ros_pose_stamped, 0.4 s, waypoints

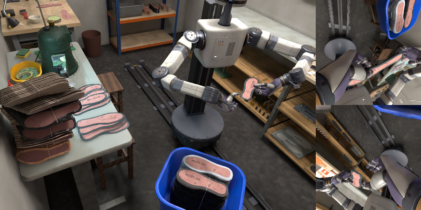R 523 -112 923, -40 92 2, 12 7 -99, 47, tips 15 16 125, 21 77 125, 4 78 125, -13 78 121, -27 81 109. L 444 55 920, -40 -92 3, -10 7 99, 0, tips 15 -37 124, 21 -52 126, 4 -50 125, -12 -49 121, -28 -49 109. Base. Camera 1361 -803 1706, -72 23 -65, 25 97 6
right_pose: {position: {x: 0.5229, y: -0.1120, z: 0.9229}, orientation: {x: -0.674, y: -0.190, z: 0.098, w: 0.708}}
right_gripper: {position: 0.0469}
right_thumb: {thumb_x: 0.0150, thumb_y: 0.0157, thumb_z: 0.1245}
right_index: {index_x: 0.0209, index_y: 0.0775, index_z: 0.1254}
right_middle: {middle_x: 0.0043, middle_y: 0.0777, middle_z: 0.1253}
right_ring: {ring_x: -0.0125, ring_y: 0.0784, ring_z: 0.1215}
right_little: {little_x: -0.0273, little_y: 0.0807, little_z: 0.1093}
left_pose: {position: {x: 0.4439, y: 0.0554, z: 0.9196}, orientation: {x: 0.673, y: -0.184, z: -0.101, w: 0.709}}
left_gripper: {position: 0.0000}
left_thumb: {thumb_x: 0.0150, thumb_y: -0.0367, thumb_z: 0.1244}
left_index: {index_x: 0.0215, index_y: -0.0517, index_z: 0.1257}
left_middle: {middle_x: 0.0039, middle_y: -0.0501, middle_z: 0.1250}
left_ring: {ring_x: -0.0124, ring_y: -0.0493, ring_z: 0.1211}
left_little: {little_x: -0.0280, little_y: -0.0486, little_z: 0.1090}
base: {forward: 0.0000, left: 0.0000, turn_left: 0.000}

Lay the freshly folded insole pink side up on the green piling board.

right_pose: {position: {x: 0.5118, y: -0.0818, z: 0.9234}, orientation: {x: -0.676, y: -0.182, z: 0.111, w: 0.705}}
right_gripper: {position: 0.0354}
right_thumb: {thumb_x: 0.0150, thumb_y: 0.0217, thumb_z: 0.1245}
right_index: {index_x: 0.0209, index_y: 0.0725, index_z: 0.1254}
right_middle: {middle_x: 0.0043, middle_y: 0.0727, middle_z: 0.1253}
right_ring: {ring_x: -0.0125, ring_y: 0.0734, ring_z: 0.1215}
right_little: {little_x: -0.0273, little_y: 0.0767, little_z: 0.1093}
left_pose: {position: {x: 0.4439, y: 0.0553, z: 0.9197}, orientation: {x: 0.673, y: -0.184, z: -0.101, w: 0.709}}
left_thumb: {thumb_x: 0.0152, thumb_y: -0.0485, thumb_z: 0.1205}
left_index: {index_x: 0.0203, index_y: -0.0441, index_z: 0.1226}
left_middle: {middle_x: 0.0042, middle_y: -0.0462, middle_z: 0.1231}
left_ring: {ring_x: -0.0123, ring_y: -0.0490, ring_z: 0.1210}
left_little: {little_x: -0.0279, little_y: -0.0485, little_z: 0.1090}
